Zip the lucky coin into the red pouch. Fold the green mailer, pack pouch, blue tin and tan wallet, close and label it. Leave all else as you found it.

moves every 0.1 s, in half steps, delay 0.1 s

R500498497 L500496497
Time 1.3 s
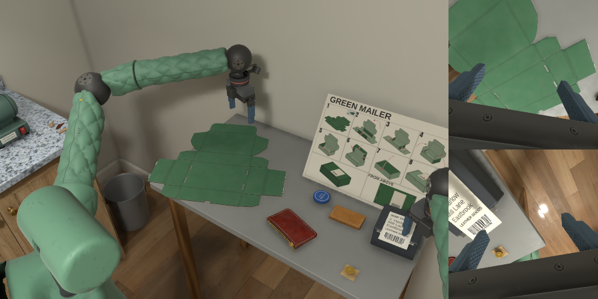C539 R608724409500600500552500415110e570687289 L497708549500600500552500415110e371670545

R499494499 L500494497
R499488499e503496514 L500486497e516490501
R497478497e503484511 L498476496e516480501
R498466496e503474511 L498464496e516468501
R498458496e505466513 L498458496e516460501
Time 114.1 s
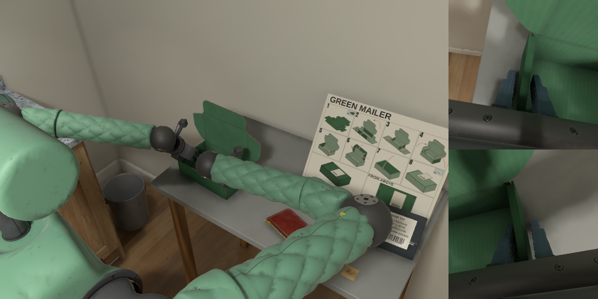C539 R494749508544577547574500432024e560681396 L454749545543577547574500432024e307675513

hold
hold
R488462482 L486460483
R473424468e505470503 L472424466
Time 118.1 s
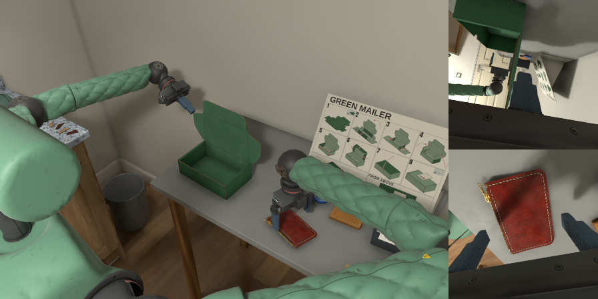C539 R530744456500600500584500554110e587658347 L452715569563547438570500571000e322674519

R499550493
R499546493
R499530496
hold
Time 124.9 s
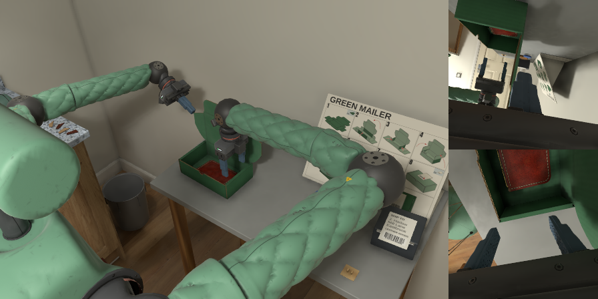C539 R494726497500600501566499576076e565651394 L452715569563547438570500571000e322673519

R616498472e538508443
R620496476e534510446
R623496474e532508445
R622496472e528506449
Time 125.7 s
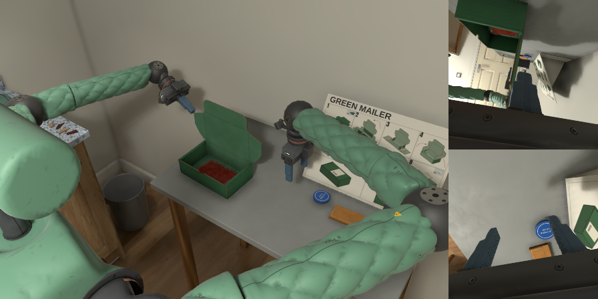C539 R541726488500600500565500576076e579651369 L452715569563547438570500571000e322673519

R599538478500500500500e509528482
R567570487
R528592493 L500496497
R505570496
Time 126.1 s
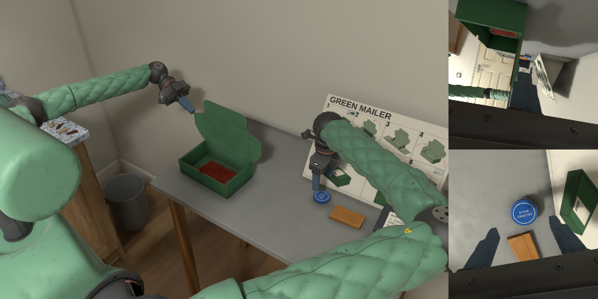C539 R558737485500600500565500576076e582655362 L452715569563547438570500571000e322674519

R500522497
R497498497
hold
hold
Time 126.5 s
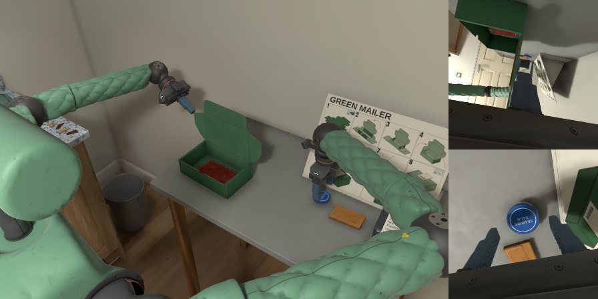C539 R559744485500600500566500575076e582660362 L452715569563547438570500571000e322674519

hold
R502498499
R502498499
hold
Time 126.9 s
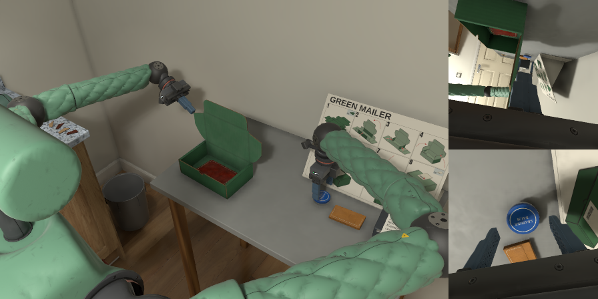C539 R559744485500600500566500575076e582660362 L452715569563547438570500571000e322674519

hold
R497516497
R497534497e491522520
R497546497e489524525
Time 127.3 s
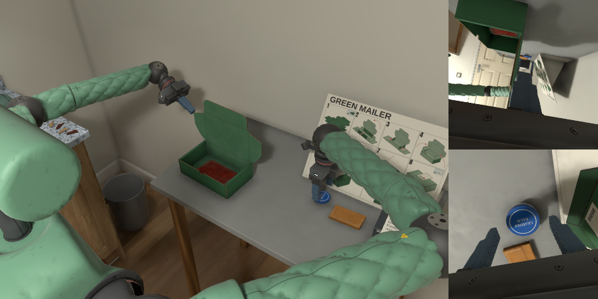C539 R558746485500600500566500575076e582661362 L452715569563547438570500571000e322674519

R500538500e489524522
R497524500e489526522
Re491518520
hold
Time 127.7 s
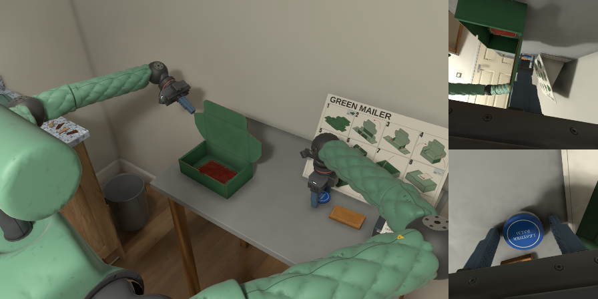C539 R558754485500600500566500575076e581664364 L452715569563547438570500571000e322674519

R500494497500500500462
hold
hold
hold
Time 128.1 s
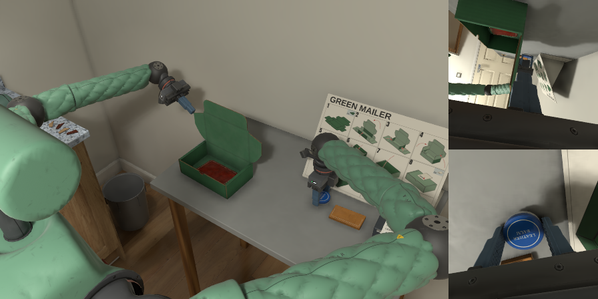C539 R558753485500600500566500575055e581664364 L452715569563547438570500571000e322674519

R500498497
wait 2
R500450497
R496402498
R477384501e497452513
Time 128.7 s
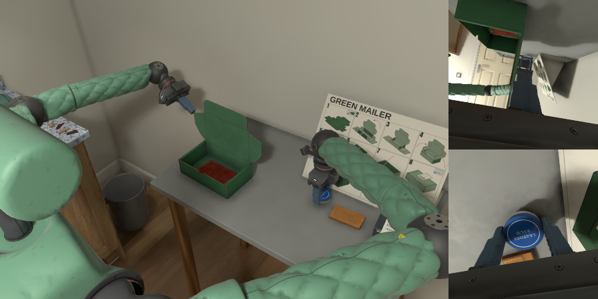C539 R558744485500600500566500575055e582660363 L452715569563547438570500571000e322674519

R453400502
R422434509
R399466516
R386488516e472502564
